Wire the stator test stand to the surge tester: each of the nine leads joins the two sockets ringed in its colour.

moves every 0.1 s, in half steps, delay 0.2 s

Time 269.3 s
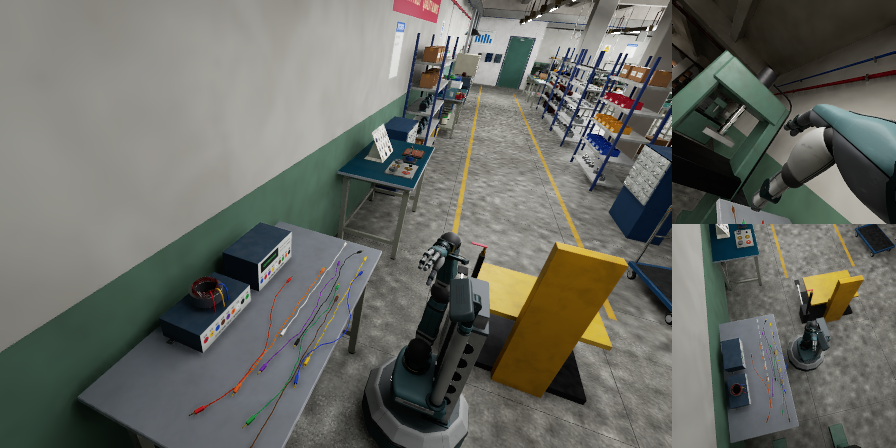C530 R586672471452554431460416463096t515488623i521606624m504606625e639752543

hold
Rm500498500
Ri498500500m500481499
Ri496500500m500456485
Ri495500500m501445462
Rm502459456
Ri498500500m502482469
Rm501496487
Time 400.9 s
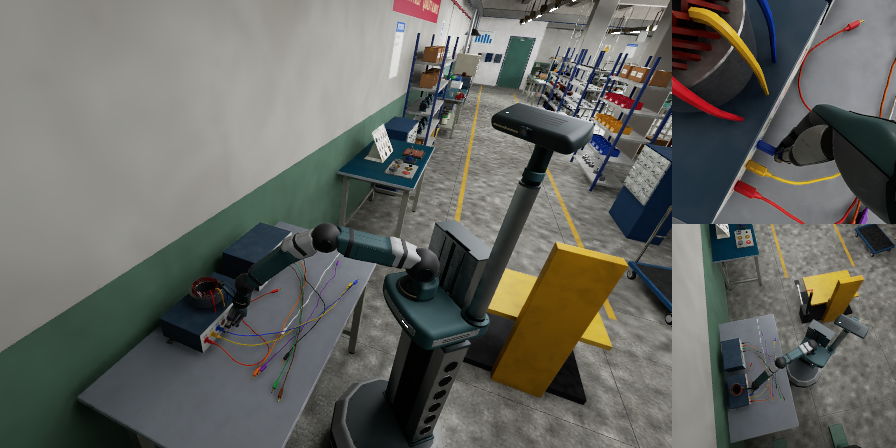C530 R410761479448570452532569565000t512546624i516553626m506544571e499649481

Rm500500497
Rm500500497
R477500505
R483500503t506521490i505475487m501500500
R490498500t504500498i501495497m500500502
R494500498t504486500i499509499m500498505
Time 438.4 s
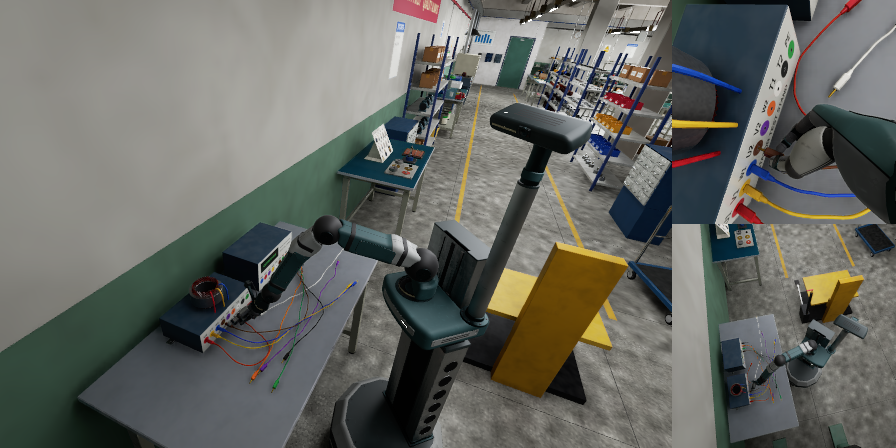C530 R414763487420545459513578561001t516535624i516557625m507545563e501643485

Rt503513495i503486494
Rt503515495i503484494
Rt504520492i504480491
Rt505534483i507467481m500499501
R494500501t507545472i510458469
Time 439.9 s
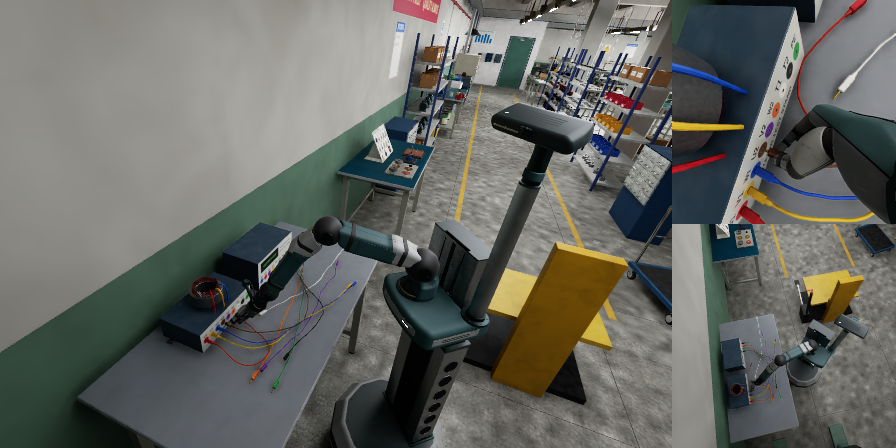C530 R412762488421546459513578561000t511539622i516558625m507545563e500645485

R474494506
Rt513542473
R477494505
hold
hold
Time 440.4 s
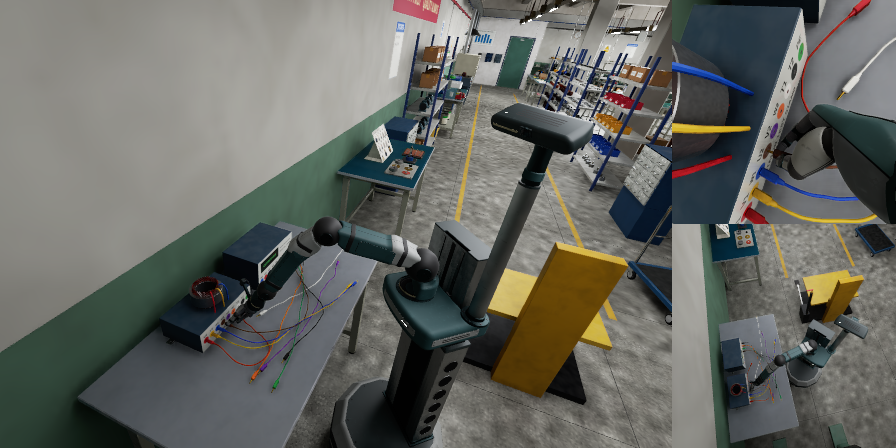C530 R410762488421546459514578561000t508540622i516559625m507545563e500645485

R480494503
R480492500
R481490499
R481488499
R478490499
hold
R480492500501500506500
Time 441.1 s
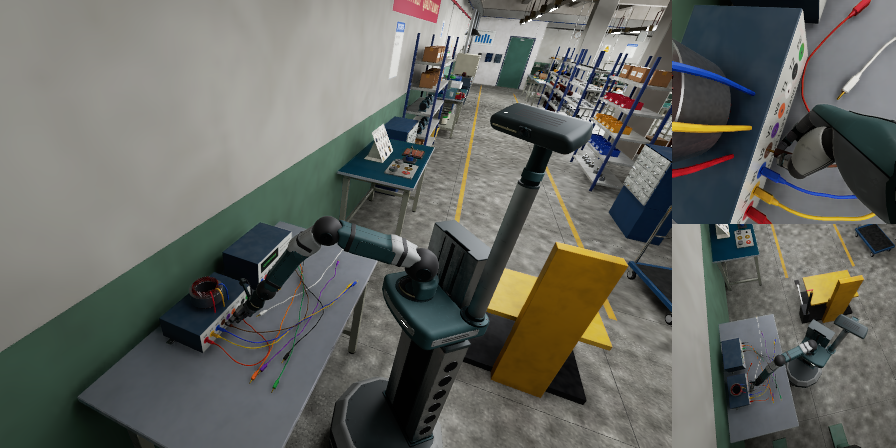C530 R410761488421546459515578561000t508542621i515561625m507545563e500645485

R480492500
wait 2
R485498504t513534479i510454472
R491502506t510525487i507465483
R494504505t503509497i502487497
R498504503t500500499i500502500
R500504500t500500499i499505500
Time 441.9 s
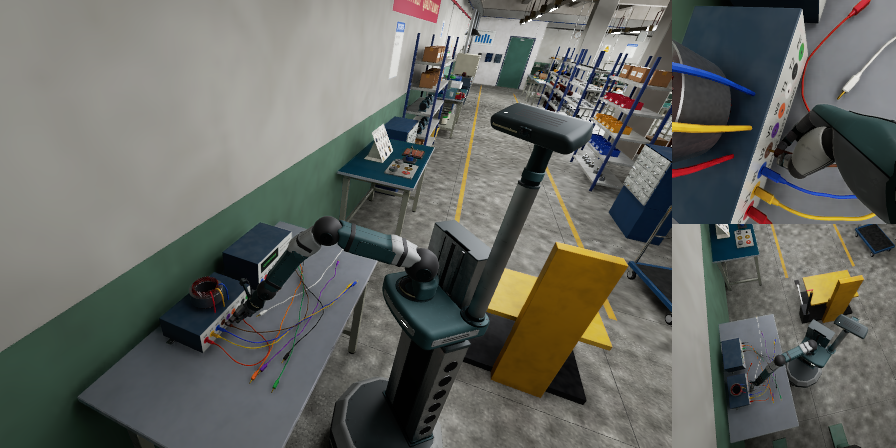C530 R410761488421546460514578561000t508542621i515561625m507545562e500645485

R506506499500500500500t501499499i500506500
R519506494498502496500
R530502489493506493500i500499500
R532498483493508490500t500503499
R527498483493508490500t507494503i500494500m499498512
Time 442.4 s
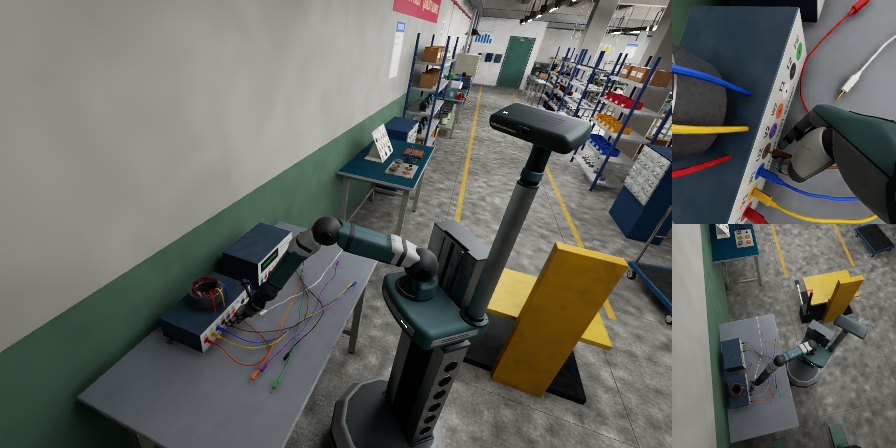C530 R411762488421545460514578561004t508536622i515566626m507545562e500644485

R517496487495506494500i501494500
R510498493i501494500
Ri501494500
R501498498t501499500i500494500
R496496499i501494500
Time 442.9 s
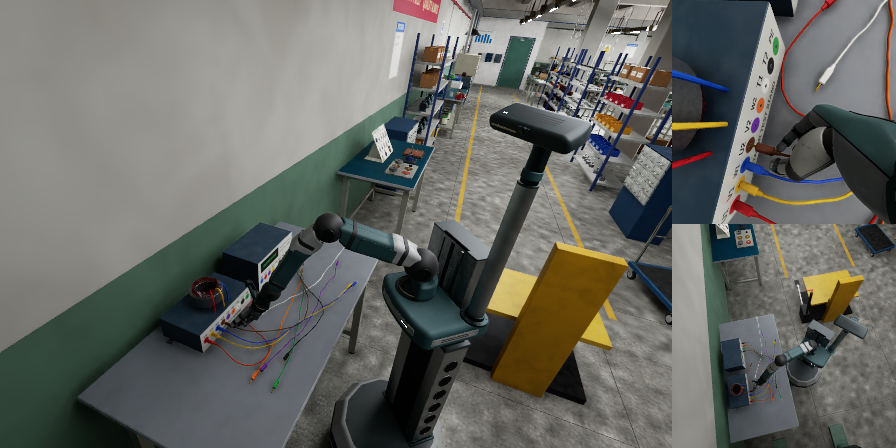C530 R417762485421548462522580555005t514532624i516560626m506543574e502640484

R494496501i501493499
R490498503i501493498
R488498503t500501500i500496499
R481496506t501509498i502490497m500500499
R474494509t502520494i504481492m501500497
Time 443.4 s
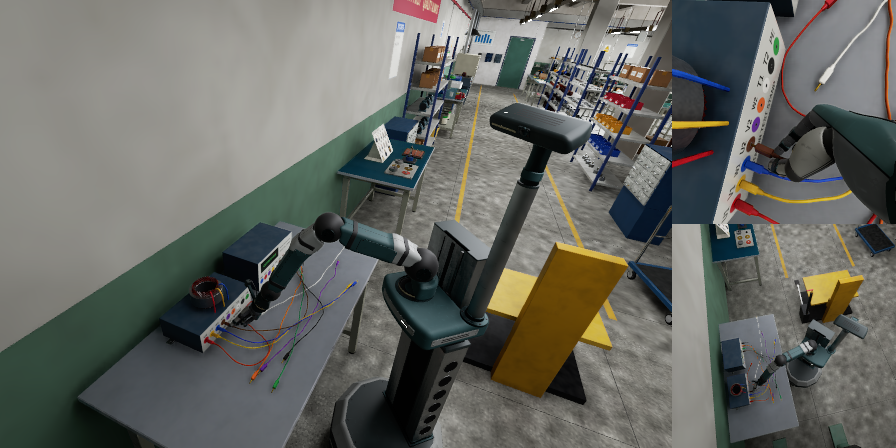C530 R417761485421548462522580555002t515531624i517552626m506543574e502640484

R466494510t503529488i506470484
R461492509500500503500t503527488i506470482m500500497
R460492511m500500497
R461496509i506469481m500500497
Rt505525488i507469481m500500497
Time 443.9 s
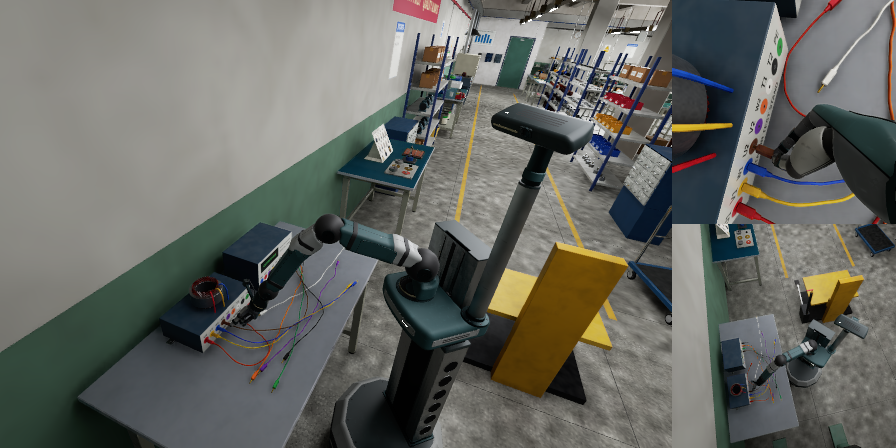C530 R415762486422550462524579556000t514540622i517548625m507543571e501642484

R468496507t505525488m500500497
Rm500500497
Rm500500497
Rm500500497
hold
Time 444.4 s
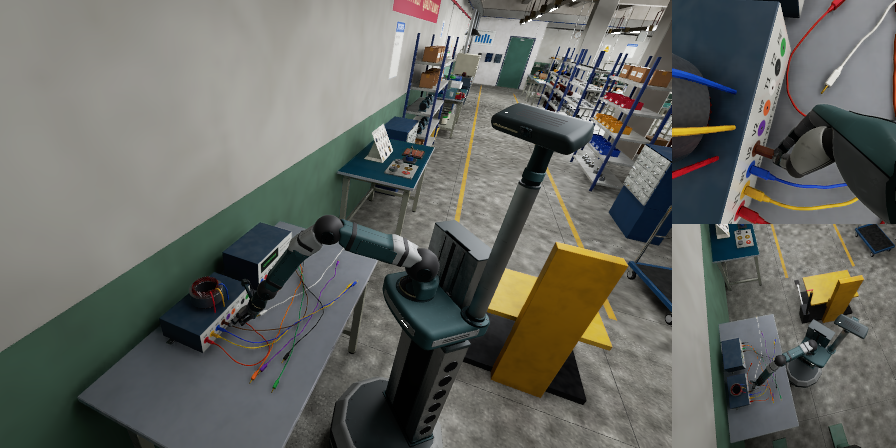C530 R414762487422550462524579556000t514541622i517549625m506544566e501643484

R480490500t504517493i504479489m500500501
R488490499t502502499i500499498m500500506
R492492497t501490502i498513500
R497492498t501487502i498514500m500500506
R503492500t500487503i498514500m500500502
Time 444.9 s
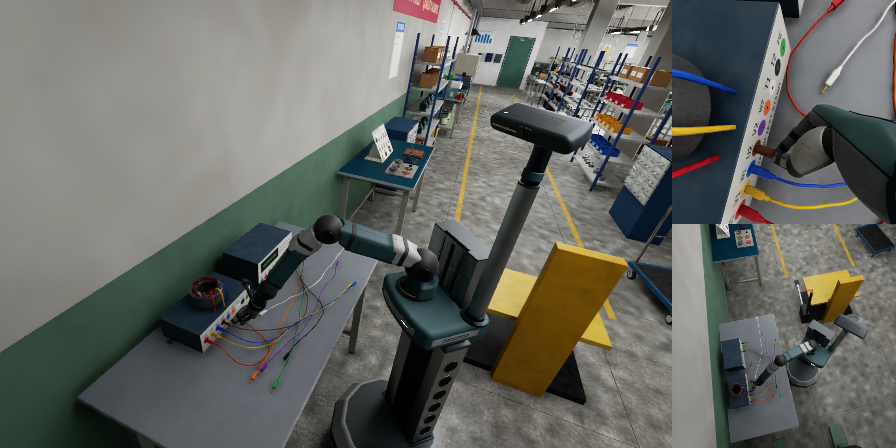C530 R414762487422550462523580556000t514542622i517550625m506543566e501642484

R512494504t500495501i499511500m500500502
R524488507502500501500m500500502
R537478507504496501500i500499501
R543468501512482504500i500497501m500500502
R543464494520470507500i500496501
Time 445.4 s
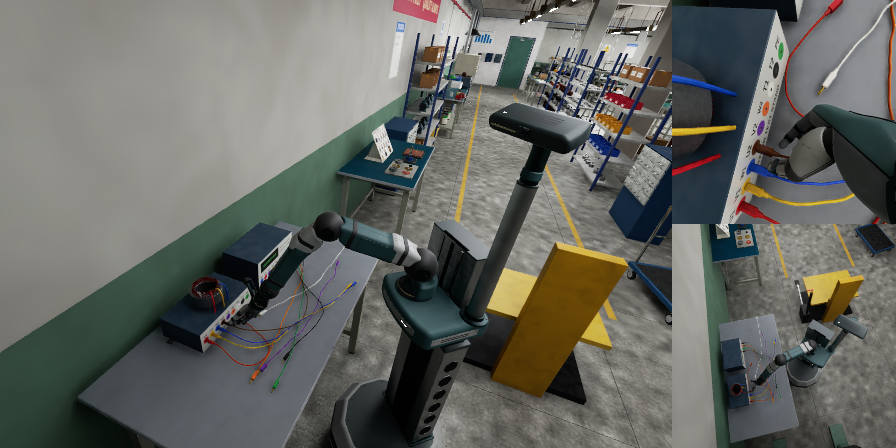C530 R416760487421548462522580556011t515529625i515568625m507543572e502639484

R540464485526460509500i500497500
R537468475530454507500t500497500i500502500
R536478464531450508500
R531488456531450508500
R527496448531450508500
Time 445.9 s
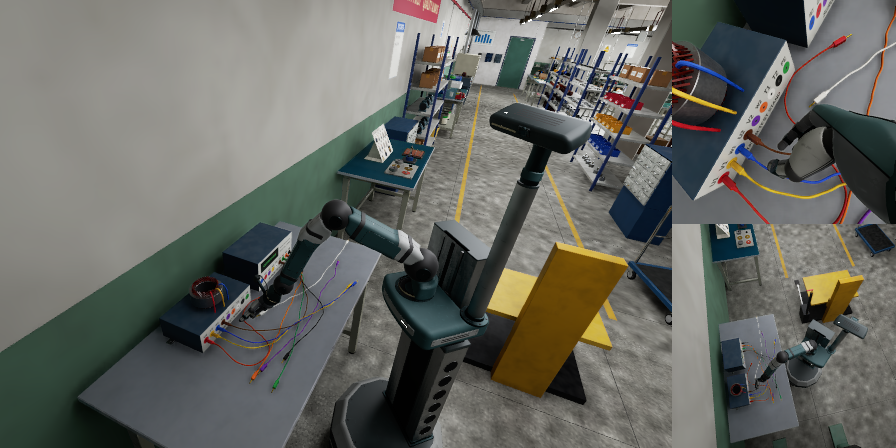C530 R427751484430552451500569572010t515529625i515565626m507543574e507628484

R524500446532450510500
R524504446532450510500
R526506447533452509500
R524510449533452509500
R524514449533452512500
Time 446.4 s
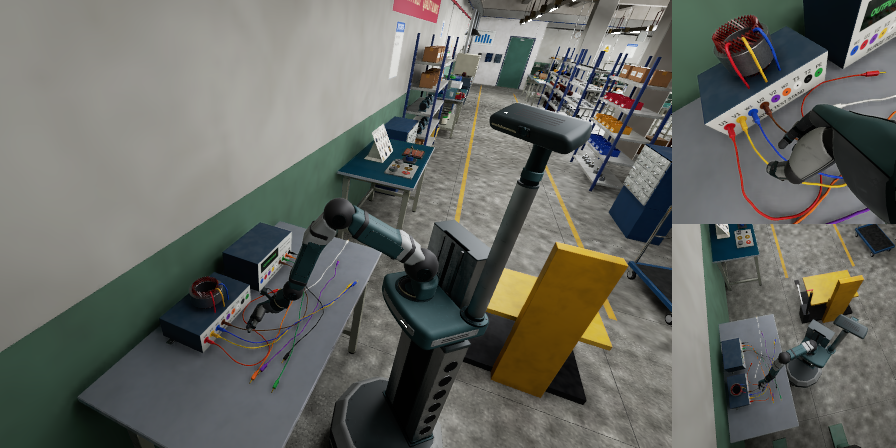C530 R435751472450563440461545580014t515526625i515567626m507543574e509625480

R526520450533452512500
R527526453533454512500
R527534458533458512500
R526536464529462511500
R520532472521472508500
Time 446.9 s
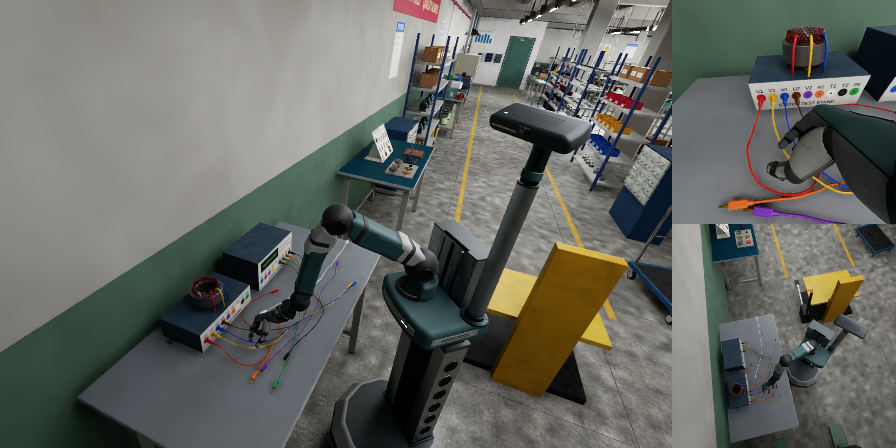C530 R443755460468577445426517566014t515526625i515567626m507543574e507627474

R514524480511484505500
R507514490
R502504497502498501500
hold
hold
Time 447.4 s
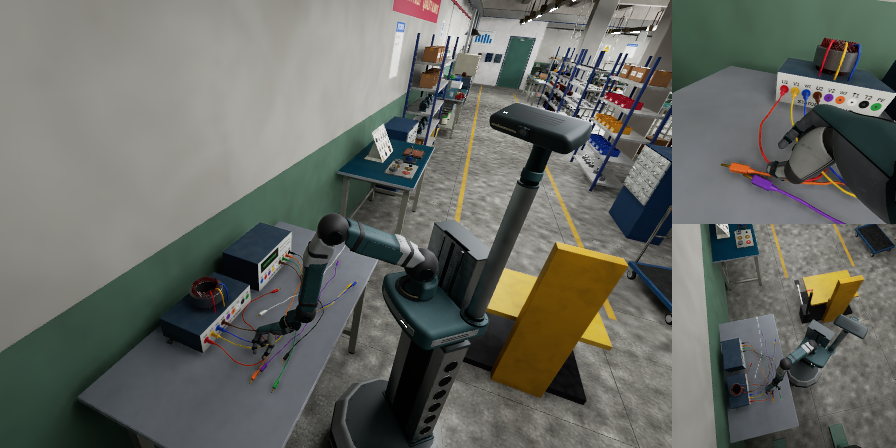C530 R448763455474584452413502550014t515526625i515567626m507543574e505633470

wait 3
R505502496t500504499i500496499
R513504492497500500500t501509498i501491498m500500499
R525510486496500502500t500504499i500496499m499500500
R530514482496498502500t501507498i501493498m500500498
R529522484496500502500t501511497i502489497m500500497
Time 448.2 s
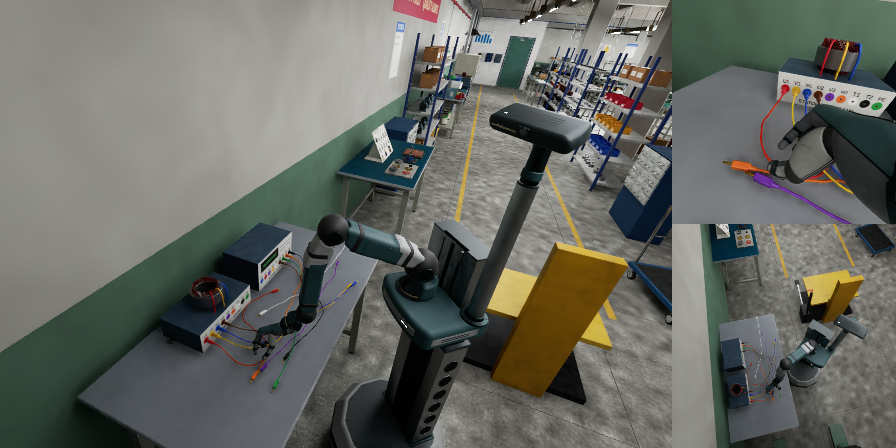C530 R449763454474584451413502550008t515530624i516563625m507543574e505634469

R519526487495500504500t501513496i502488496m500500497
R512528494t499494502i499506502m500500502
R505526496497500500500i498510503m500500502
R501522498t499491503i498509503m500500502
R500514500m500500501
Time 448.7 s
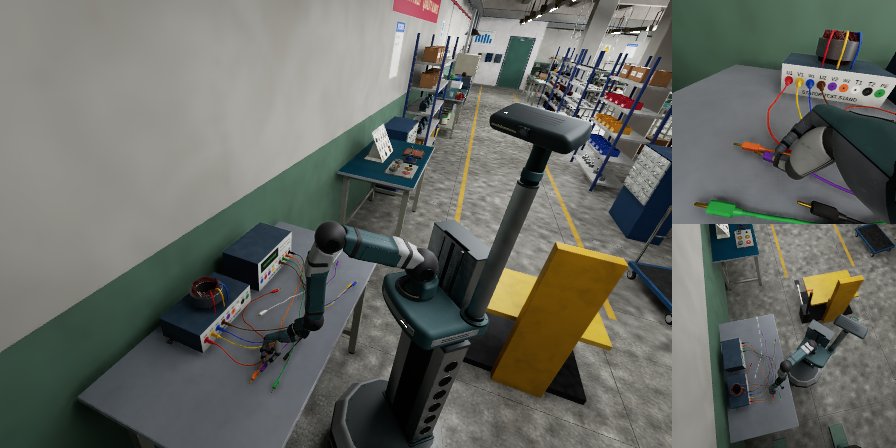C530 R454768450472581449413502549000t516540621i517554623m506543571e503639467

R500508500500500500500m500500501
hold
R497502498
R492502497i500501500
hold
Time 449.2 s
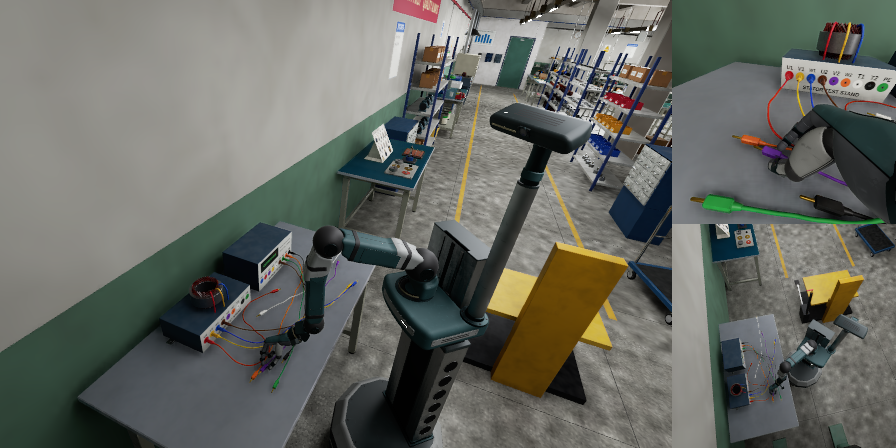C530 R455771450472581448413502550007t515531624i515562625m506543574e502642466

R494502498i500502500
hold
Rt500505500i500497501
hold
Rt499505500i500496500
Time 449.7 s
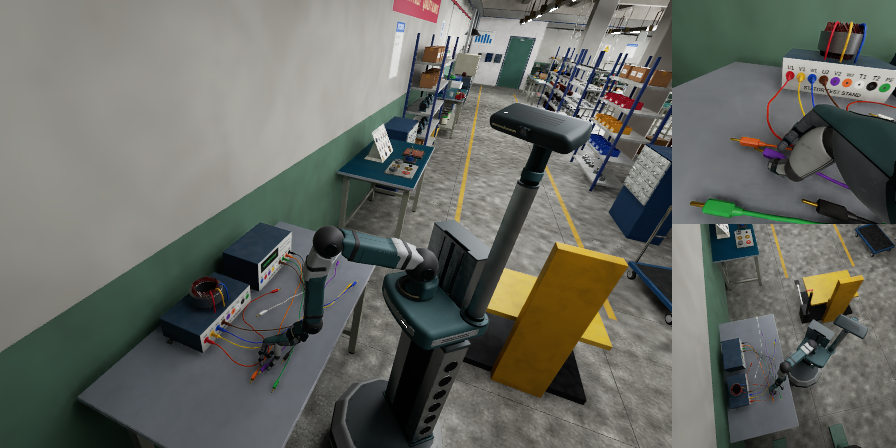C530 R454771450472581448413502550007t515531624i516562625m506544574e502643466

R498502496t500505500i501493500
Rt500501499i500497499
Rt501508498i502490497m500500499
R498502496500500500500t501516495i502483494m500500497
Rt501520493i503480492
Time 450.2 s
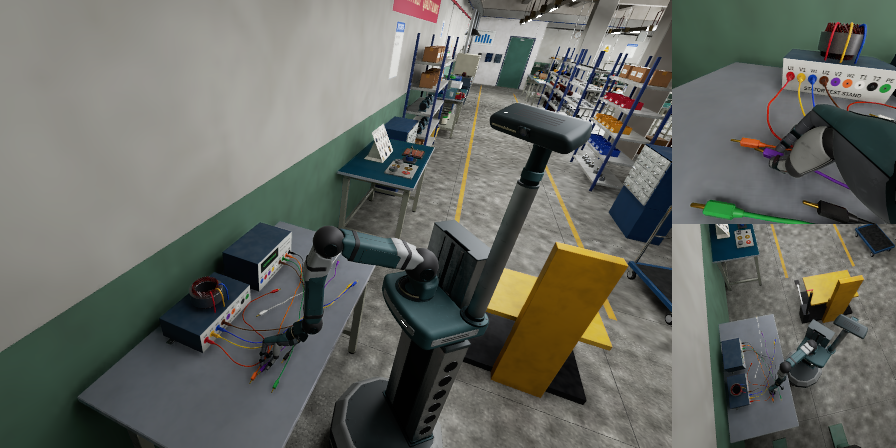C530 R453771450472581448413502550001t515534625i516558626m506544574e502642466

R500500497m500500497
R502492501t502519493m500500497
R504482505m500500497
R506466512500502500500t501514496i502486495m500500497
R510456517500504500500t501510497i502490497m500500497
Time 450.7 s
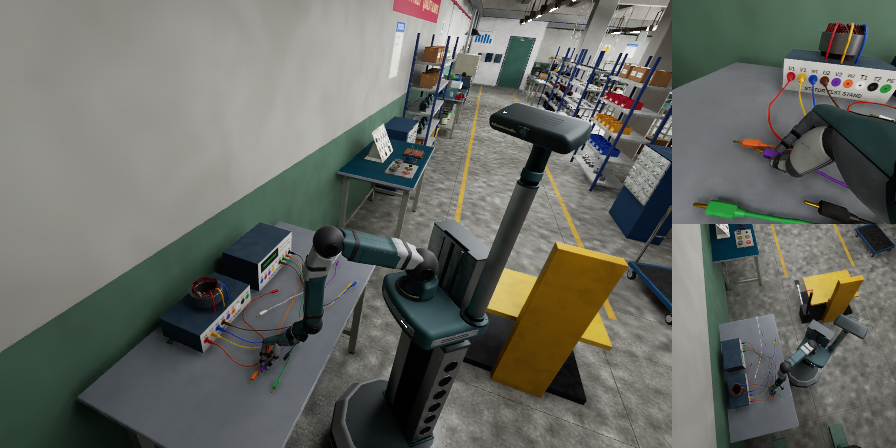C530 R453770449472581448413502550000t515536625i516556626m506544569e502642466

R508460516m500500497
R506472509t501510497m500500497
R502486504m500500497
hold
hold
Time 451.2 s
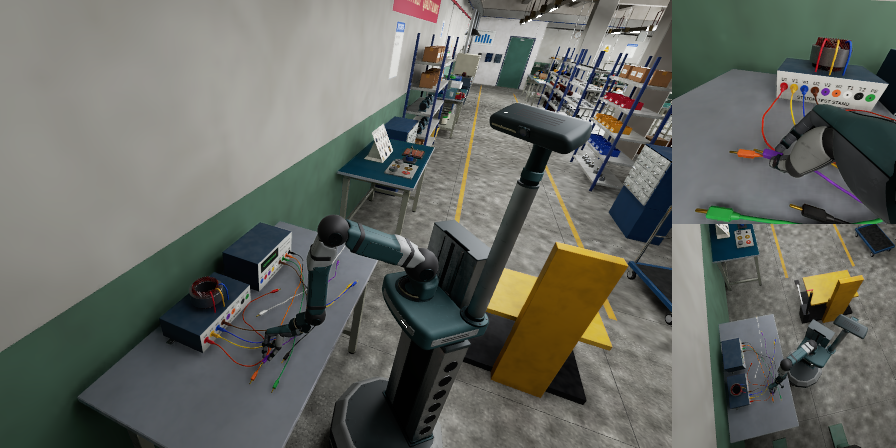C530 R455762452471581449414502551000t515535625i516557626m507544565e505634468

hold
R495490507494508498500
R492480514487516493500
R484468526478526489500
R479462536472536485500
R472464546467544484500
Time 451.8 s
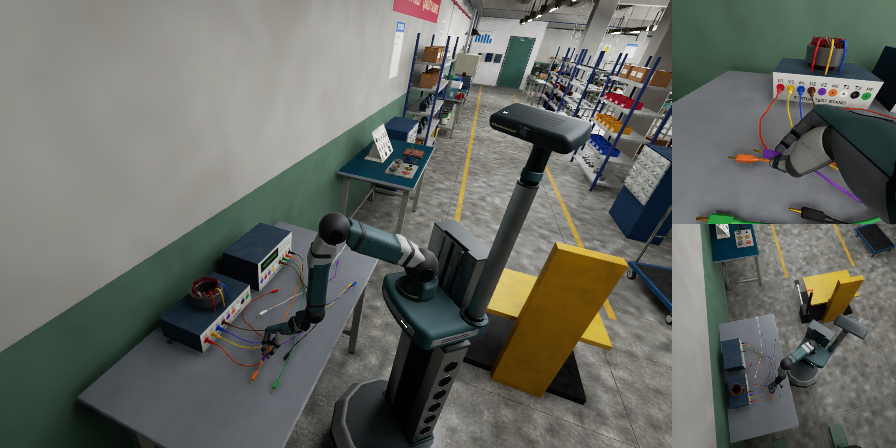C530 R454760454470579447417506555000t515535625i516557626m507544563e506631469

R467472553467546484500
R465484556469546485500i501489496m500501499
R464492558469548485500
R464498560469548485500t502512496i502487495
R464500560470548486500t502514496i503485495
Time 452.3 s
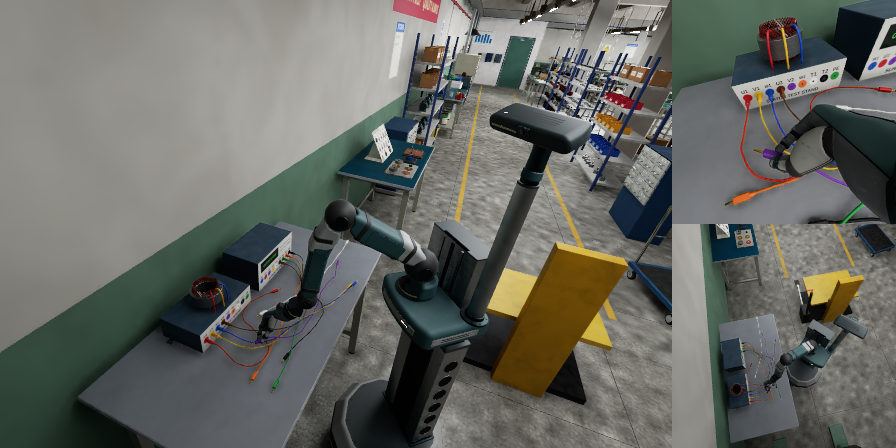C530 R446752464459568440444534576000t515535625i516557626m507544563e509623476

R464502560470550486500t502516495i503484494
R463502559470550486500t502518494i503482493
R461504558472550487500t503519493i503481492
R459508557474550489500
R458518551474550489500i500481492
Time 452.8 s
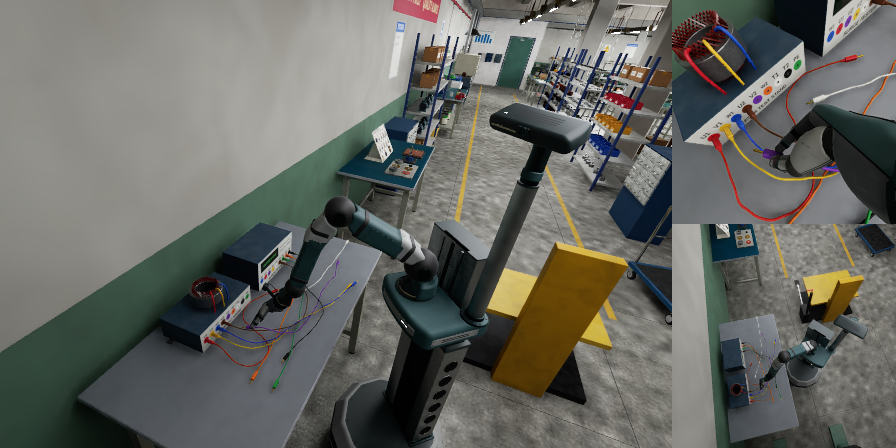C530 R436751479441558444485560579000t515536625i517557626m507545563e509624482

R457528546475548487500i497481492
R460536535478540489500t507518494
R463536525483532493500
R473530517491520496500t509516494i492482491
R483520510t507513495i491488494
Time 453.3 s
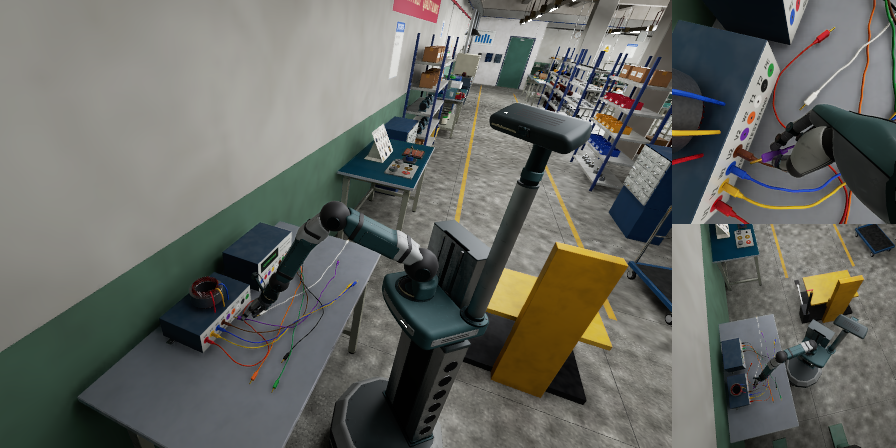C530 R425757491427555460522576562000t512539624i528552625m507545563e505632487

R494510505500502500500t505508497i494491496
R498504503t506507498i500492497
Rt507508497i500491496
Ri501491495
Rt508509497i501491496
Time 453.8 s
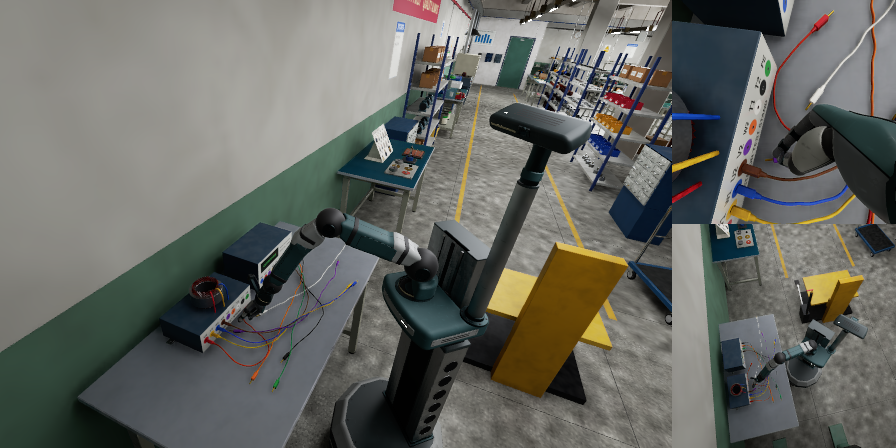C530 R421761493424554464529578556000t509546621i519546623m507545563e503638488

hold
R500500500503496502500t507504499i500497498m500500502
R499500502507490505500t506491502i499511502m500499506
R499502504515478510500t506479503i498524503m500498508
R498502506520468517500t506477503i499525504m500500506
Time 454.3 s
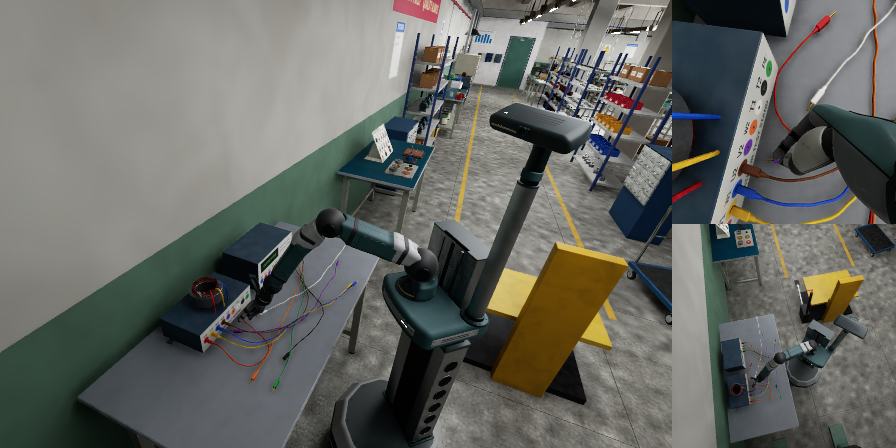C530 R421762493424554463527577557000t508546621i518545623m507545564e503638488

R498504506528462520500i499518502m500500503
R498504506529462521500m500500502
R498502506532462520500i499502499m500500504
R498502506535464520500
R498500506538464520500t501501500i499499499
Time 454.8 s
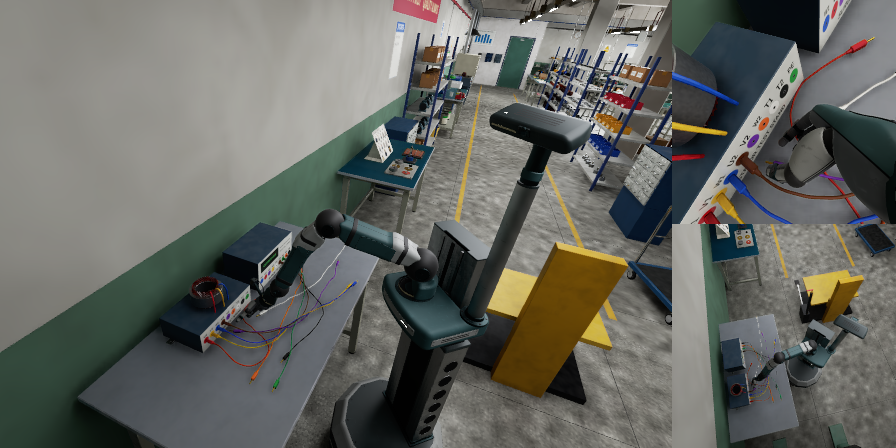C530 R420762495429552453497565576020t514522624i516572626m507543572e502640490

R499502504538466520500t501501500
R498500503539468518500
R498500503540468519500
R498502503542470517500
R499502502540472516500
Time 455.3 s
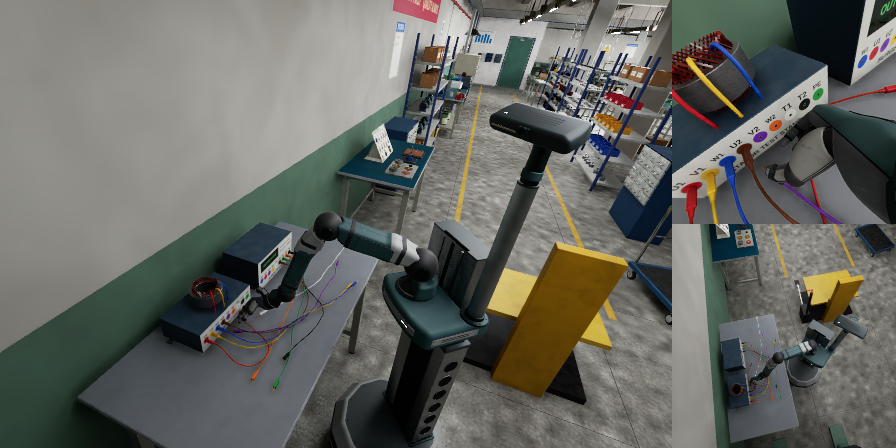C530 R420762496435557450462534586019t515523624i515571625m507544574e501644492

R497500500532478513500
R498500499525486510500
R500500500514492505500
R500500500
hold
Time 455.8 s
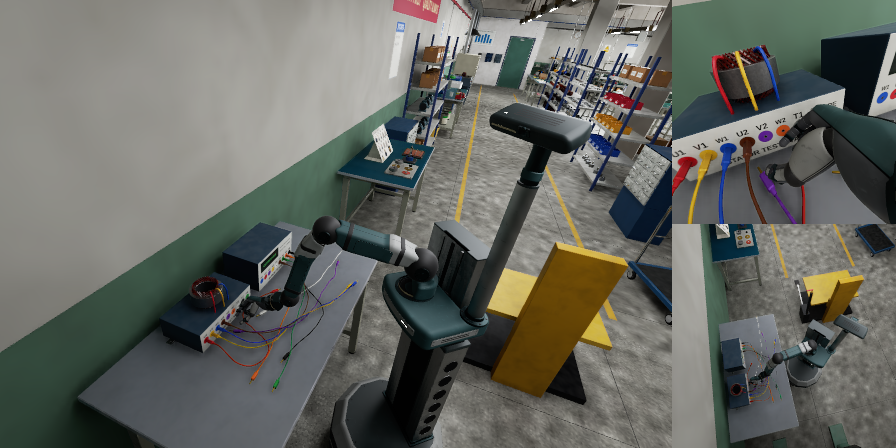C530 R420763496437564455444503583019t515523624i515571625m507544574e500648492

hold
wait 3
R500504493
R500510483500498500500t500505499i500496499m500500499
R500520473500496500500t500502500i500498500m499500500
R499526467500494500500t500505500i500496500m500500499
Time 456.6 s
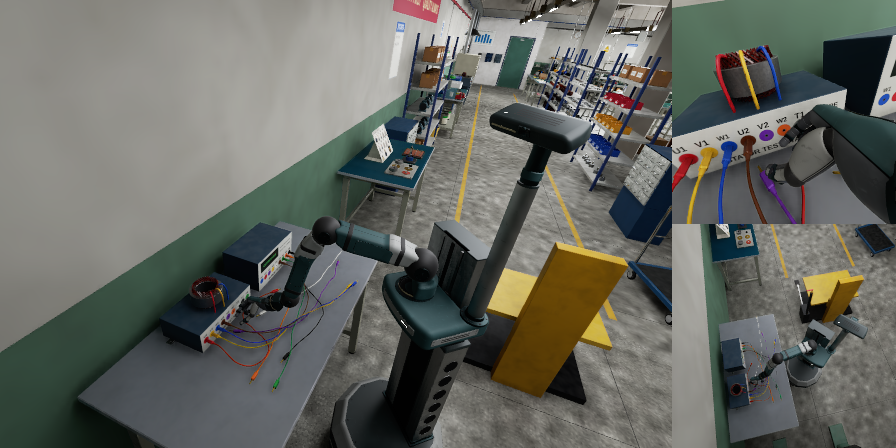C530 R420764495438564455443502582019t515523624i515571625m507544574e500649492

R500530473t500499501i500500501m500500501
R501532478500496500500t500505499i500496499m500500499
R501526488t500498500i500501500m500500501
R501516496504498498500t500504500i500496500
R497504500512490487500i500498501
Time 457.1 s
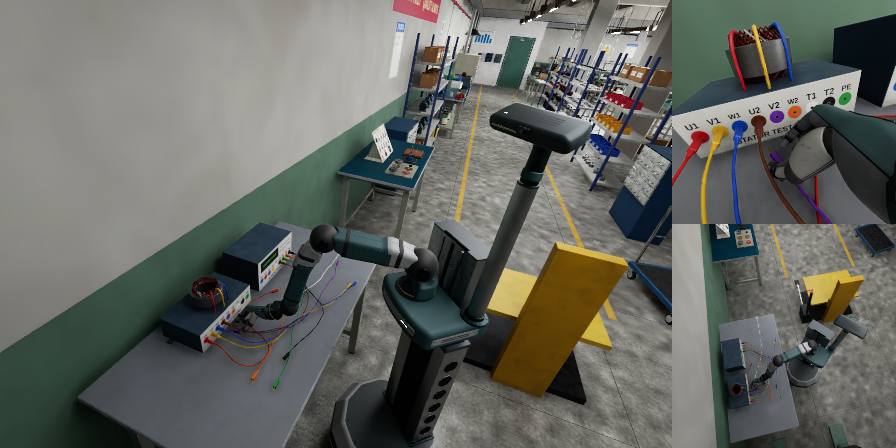C530 R420770489439564452440502580012t515528624i515567625m506544574e499655489

R493498503523482472500i500497500
R493496500530474465500t500503500i500496500
R492496497532470466500t500503499i500496499m500500499
R492498497531466470500t500506498i500493498m500500497
R492498497531464473500t500508498i501492498
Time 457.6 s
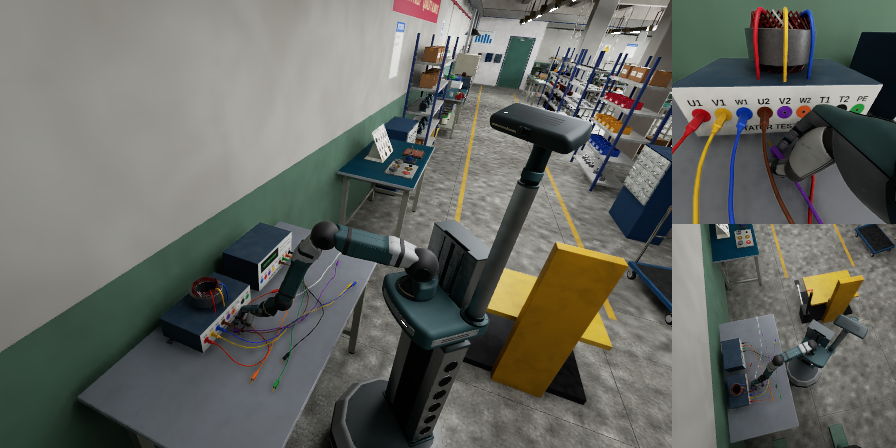C530 R419772489459581458429502571008t516531624i516564625m506544575e499651489

R493498495532462476500t500505499i501495499m500500497
R495498497527466483500i500497499m500500497
R498500499505494496500m500500497
R503502502481524513500t500502500i500499500m500500497
R508502503468540524500t500501500i500500501m500500497
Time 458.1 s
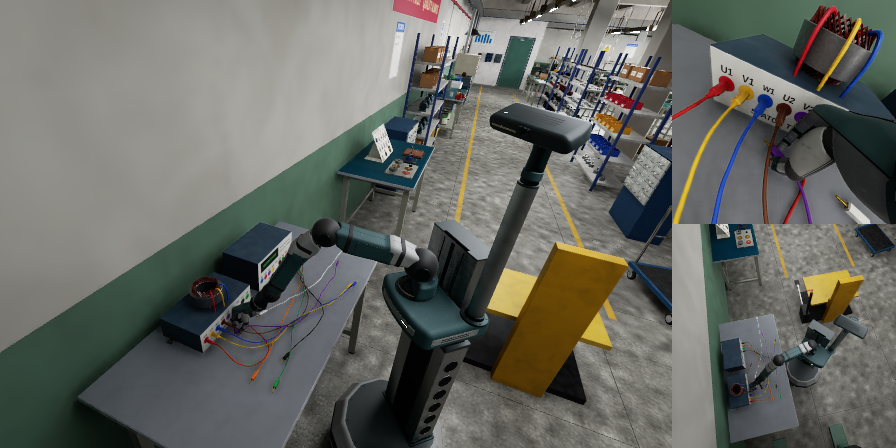C530 R419772489487595473412502547002t516534623i516559624m507544570e500648488

R508504506467540526500
R508504506477526518500
R507502505t500502500i500498500
R505502503m500500501
R502502504500502500500t500503500i500497499m500500502
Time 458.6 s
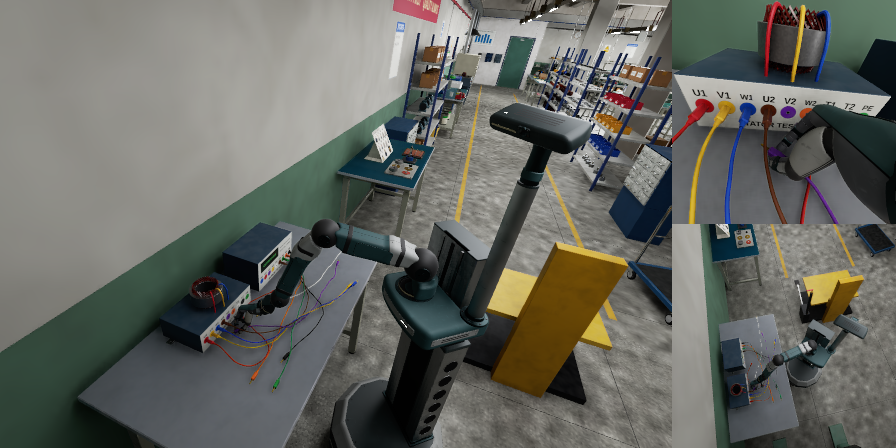C530 R420771489464584459427502568003t516534624i516560625m507544567e500649489

R502502501t501507498i501493498m500500501
Rt501513496i502488496m500500499
R500502497500500500500t501515495i502486495m500500497
Rt501513496i502488496
R497500498t501514495i502486495m500500497
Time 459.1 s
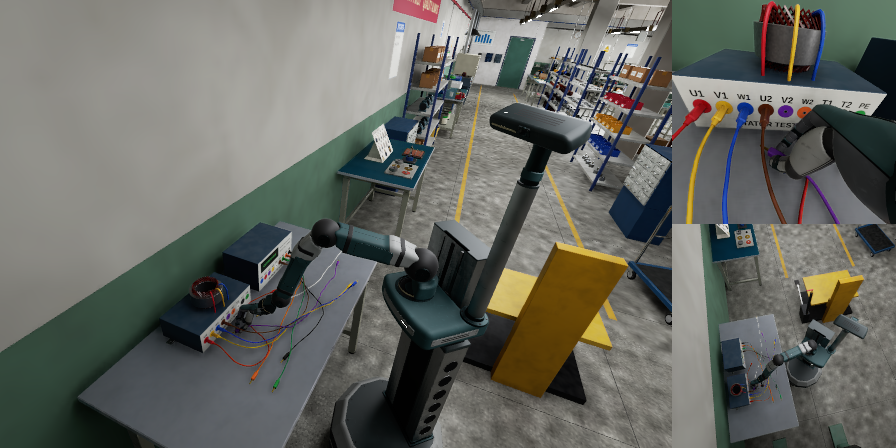C530 R420772490463584459428502569000t516536624i516558625m507544567e500649489

Rt501515495m500501498
R503500502m500501498
R512498511500502500500t501510497i502491497
R521492522500504500500t501508498i501492497
R525482527500506500500t501505499i501494498
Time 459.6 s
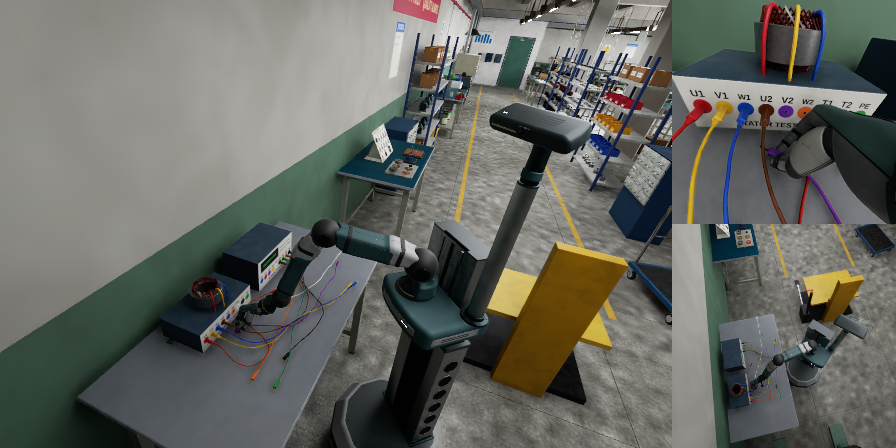C530 R420771490463584459428502569000t515536624i516558625m507545564e500649489

R524466525500506500500
R522456521
R514460515500504500500
R509472509
R504486505
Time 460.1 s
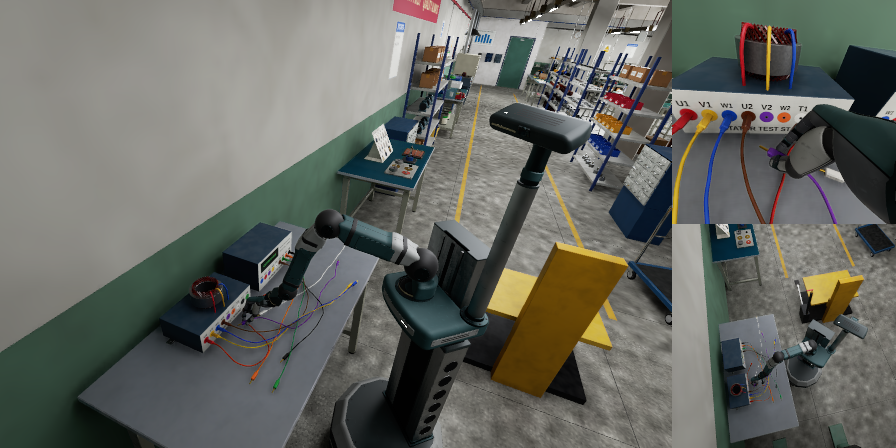C530 R426764496462584461431502572001t515535624i516558625m507545563e502642492

R502494501
hold
hold
R500496500493506500500
R501490498486514500500
R501482496475522497500
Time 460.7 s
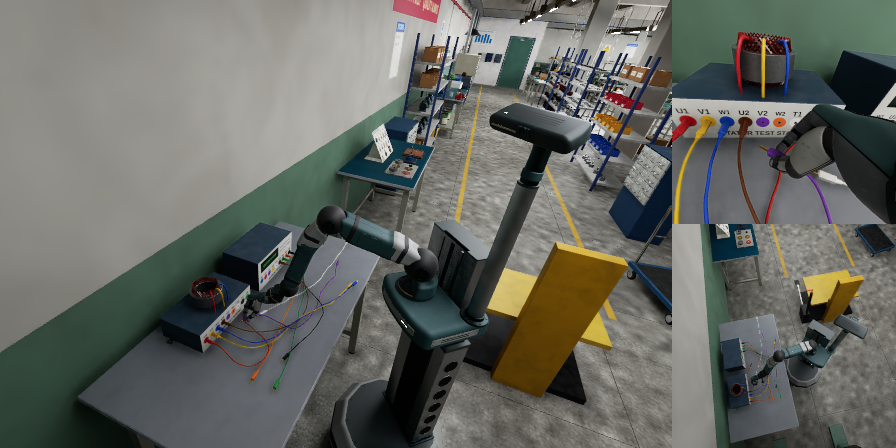C530 R427762497461584461431502573001t515535624i516558625m507545563e503638492

R502476494466532496500
R503472492461538496500
R503472490461540496500
R502476487459540495500
R500482486460540494500t502507498i500495498
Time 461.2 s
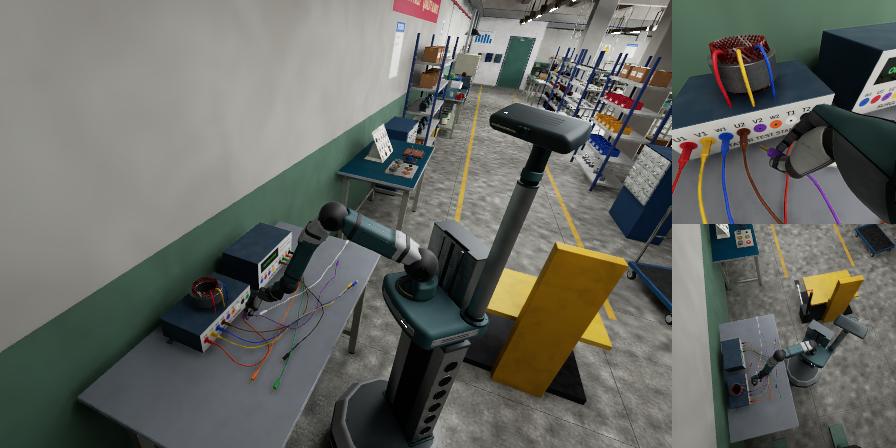C530 R427757495453574452449522583001t515535624i516558625m507545563e505634492

R497498488462540495500
R490510490462542495500
R485522497463544493500i501493498
R482528502466544493500t502506498i501494498
R481530506470540493500t502507498i501492498
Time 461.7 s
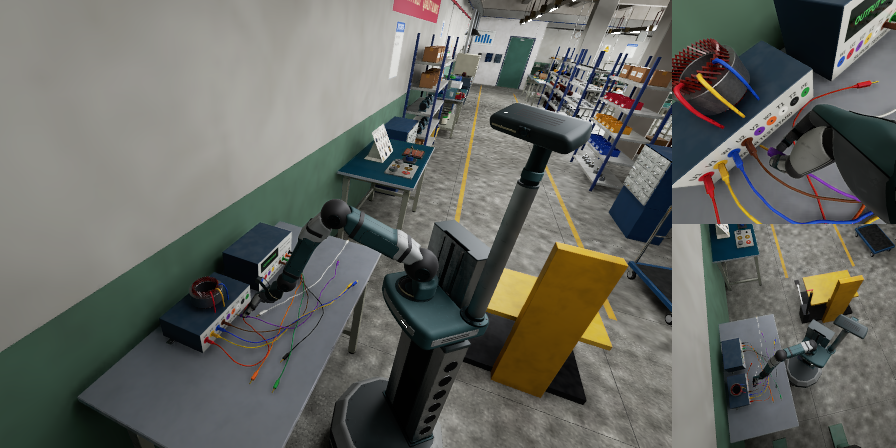C530 R426753492438559448481553583001t516536624i516559625m507545563e506631489

R480530508476532495500t502505498i501494498
R481524509487520498500
R485518507494510498500
R492508504
R499504502
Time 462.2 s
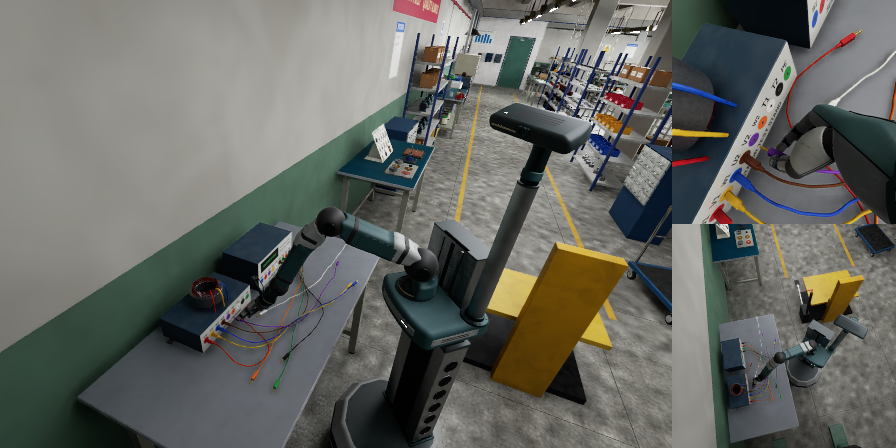C530 R420760493426551456508572569001t516536624i516558625m507545563e503638489

hold
hold
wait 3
R497502500496506502500
R492502501492512504500
R489502502
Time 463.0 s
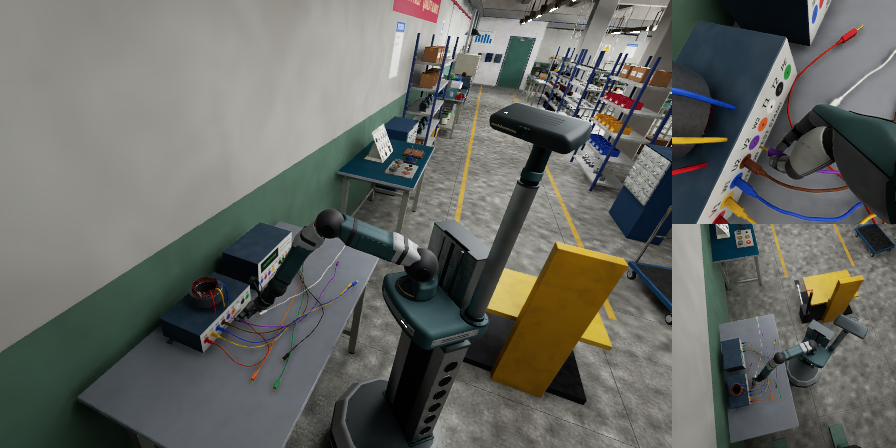C530 R419762494425550457509572569001t516536624i516558625m507545563e502640489

R488500503
R488500506
R487500508
R488500506
R492500504500500500500
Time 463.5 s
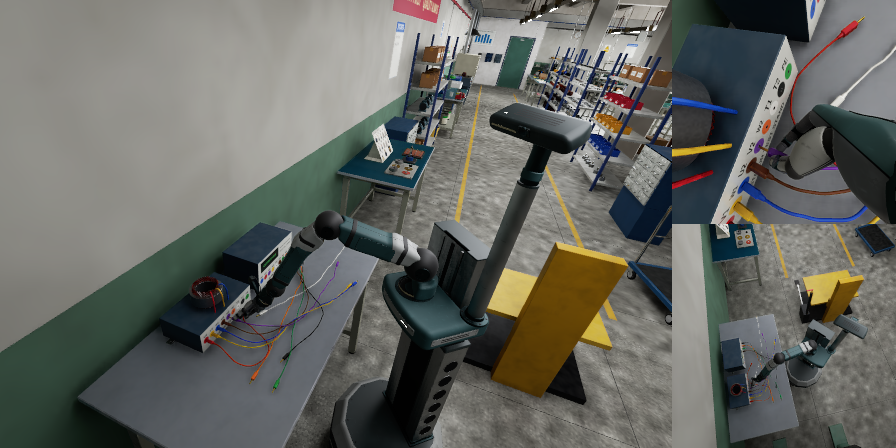C530 R417762495422548459512575566001t516536624i516558625m507545563e502641489

R493498503
Rt501507498i501494498
Rt501508498i501492498
R497500500t501510497i501490497
Rt502511497i502488496
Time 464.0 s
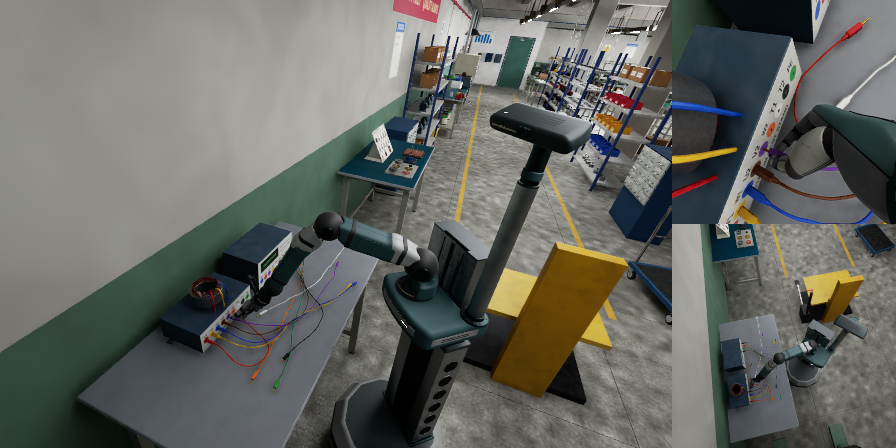C530 R415762496422548459512575566001t516536624i516558625m507545563e502642489

Rt502513496i502487495
Rt502517494i503482493
R493498503t504527488i505473487
R488498503t504528487i506472486
R484500506t504528487i506471486
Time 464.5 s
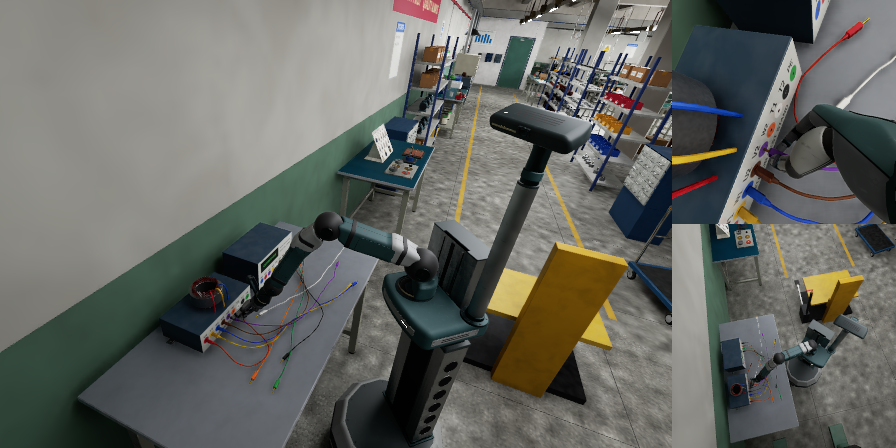C530 R415762496422548459512575566000t516537624i516558625m507545563e501643489

R484500506
R487498505
R484498506t504522491i504478490
R488498503t501508497i501492497
R492500501t501499500i500501500
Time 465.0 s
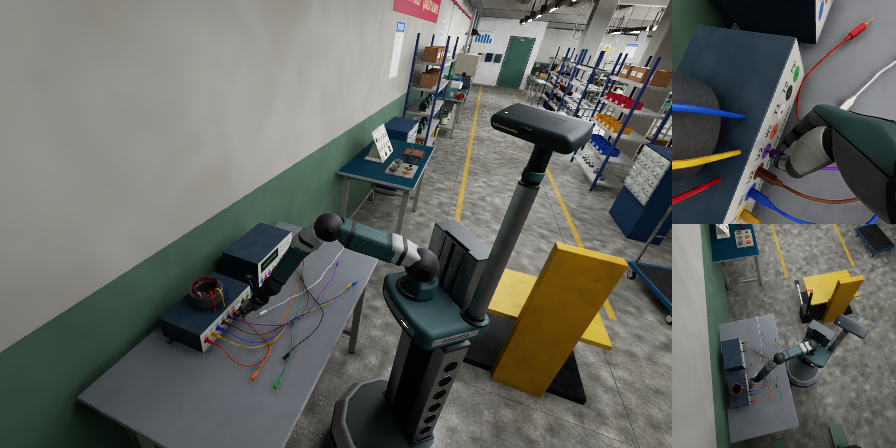C530 R414762496422548460512574566000t515537624i516557625m507545563e501644490

R494500501t501497500i499503500
R501500498t502497500i500503500
R515500493500498500500t501498500
R528500488
R530500485t500498500m500500502
